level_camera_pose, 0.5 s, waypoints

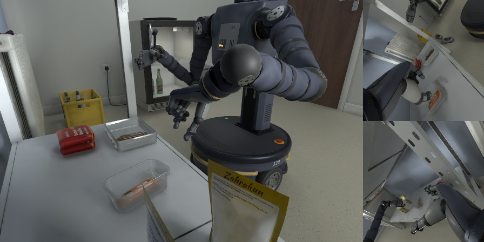R -129 110 1024, 48 11 -87, -88 3 -48, 96, tips 15 -12 123, 21 106 124, 4 106 125, -13 107 122, -28 104 102. L -2 227 509, -37 93 -2, 47 17 -87, 24, tips 15 -20 124, 15 -74 125, 6 -43 74, -10 -40 66, -22 -39 60. Camera 781, -1 37 93, 100 2 0
R468528506548511413412503452096t500500500i500500500m500500500r500500500l500500500 L499557377463593498547517413024t500500500i500500500m500500500r500500500l500500500

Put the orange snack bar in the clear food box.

done
